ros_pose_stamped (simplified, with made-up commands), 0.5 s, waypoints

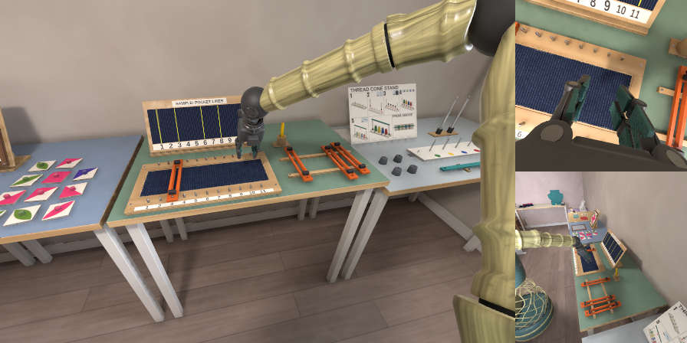R 827 -94 108, 43 9 -90, 4 -100 -8, 46. Base. Camera 136 -15 513, 80 -14 -59, -17 -99 0
pose: {position: {x: 0.8268, y: -0.0939, z: 0.1084}, orientation: {x: -0.974, y: -0.010, z: -0.220, w: 0.042}}
gripper: {position: 0.0457}
base: {forward: 0.0000, left: 0.0000, turn_left: 0.000}

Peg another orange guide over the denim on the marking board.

pose: {position: {x: 0.8183, y: -0.2955, z: 0.1090}, orientation: {x: -0.972, y: -0.016, z: -0.233, w: 0.005}}
